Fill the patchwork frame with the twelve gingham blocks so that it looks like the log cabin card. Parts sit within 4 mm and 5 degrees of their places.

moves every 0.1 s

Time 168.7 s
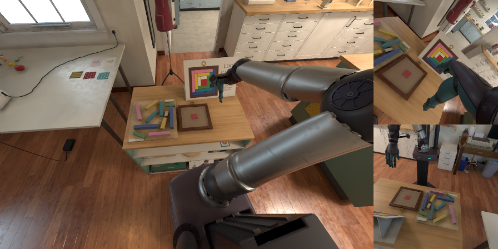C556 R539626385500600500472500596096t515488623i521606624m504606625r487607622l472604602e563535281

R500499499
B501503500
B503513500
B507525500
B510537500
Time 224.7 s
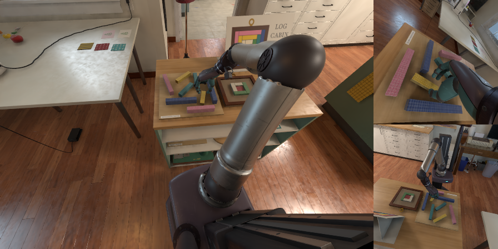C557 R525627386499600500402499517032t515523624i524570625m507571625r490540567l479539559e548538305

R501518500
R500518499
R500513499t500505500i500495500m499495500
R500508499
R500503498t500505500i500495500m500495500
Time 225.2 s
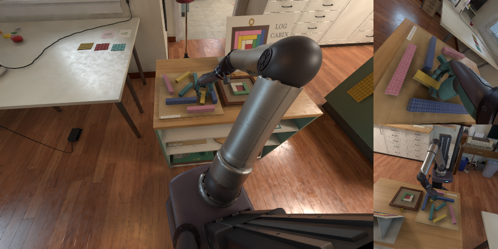C557 R525633386499600500402499517024t515527624i524566625m506566625r490540567l479539559e549540307

Rt500504500i500495500m500495500
Rt500504500
Rt501503499i500499499m500499499r500500499
Rt501509497i499497498m500498498r500500497l500500498
Rt501513496i499495498m500496498l500500497
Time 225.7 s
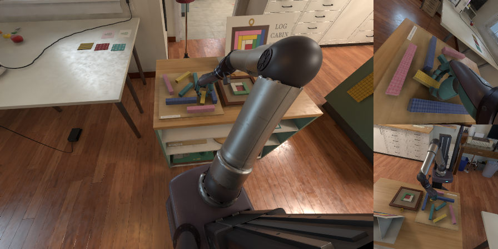C557 R525633386499600500402499517020t515530624i524564625m506565625r490540565l479539558e549540307

Rt501511497r500500497
Rm500494498r500500497l501500497
Ri499494498r500500497
R500497499r500500497l501501498
R500492499t501511497i499494499r500500497l500500498
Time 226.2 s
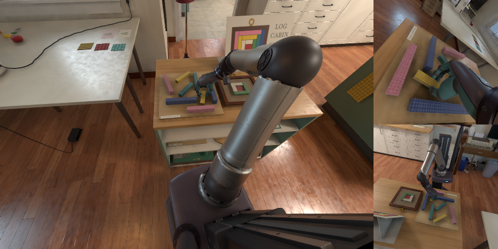C557 R525633386499600500402499517019t515530624i523564625m507564625r490540560l479540554e549540307

R500482500500501500500
R501471500r500501497l500500498
R505466502500503500500
R510468504500506500500
R517476508500511500500r499501499l500501499
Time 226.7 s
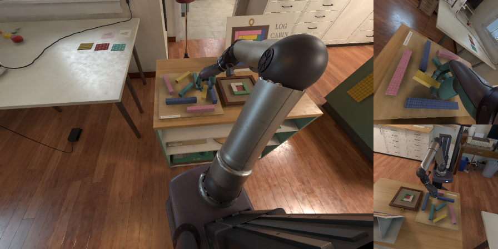C557 R527622387499600500402499522019t515530624i523564625m507564625r491541557l479540552e548538304

R524486512500516500500
R531494516500520500500
R535498518500523500500r500502499l500501500
R537499519500524500500
R537499520500524500500
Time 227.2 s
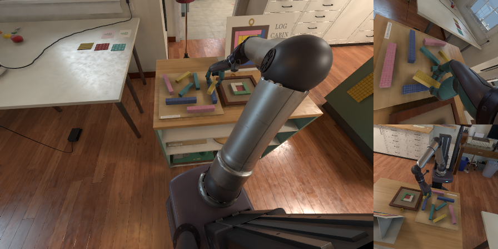C557 R539620394499600500413499549019t515530624i523564625m507564625r490543556l478541551e549537303

R538499520500524500500
R537500520500525500500
R537500520500525500500
R537499520501525499500
R538499520500525499500
